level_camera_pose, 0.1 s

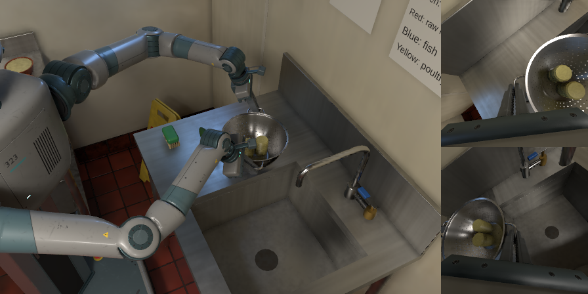R 113 1026 828, 48 83 30, -9 38 -92, 7. L 141 1024 1116, 38 92 5, -8 8 -99, 6. Camera 2058, 0 74 67, 100 0 0
R528756457548583530491538408007 L535756529538592505492508401006

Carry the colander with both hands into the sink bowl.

R530752445549582527489537408000 L539752517538592503488508401000
